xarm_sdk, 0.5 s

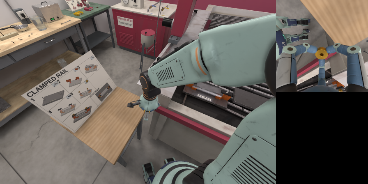R 309 89 981, 0 1 -100, 92 -39 -1, 26, tips 0 -22 132, 18 10 132, -19 10 132. Base. Head -12 52. Camera 47 195 1512, 60 -13 -79, -21 -98 0
arm.set_servo_cartesian([308.6, 88.7, 980.8, -179.7, -0.7, 67.2])
arm.set_gripper_position(156)
arm.move_thumb(0.0, -21.8, 131.7)
arm.move_index(17.7, 9.6, 131.9)
arm.move_middle(-18.6, 10.1, 131.6)
base.move(0.0, 0.0, 0.0)
head.move(-12.0, 51.9)

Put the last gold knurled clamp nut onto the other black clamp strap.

arm.set_servo_cartesian([351.5, -29.8, 979.7, -180.3, 0.1, 89.2])
arm.set_gripper_position(68)
arm.move_thumb(0.0, -17.2, 129.5)
arm.move_index(9.9, 5.5, 127.3)
arm.move_middle(-11.3, 6.4, 127.6)
base.move(-0.1, -0.1, 0.0)
head.move(-12.0, 51.8)
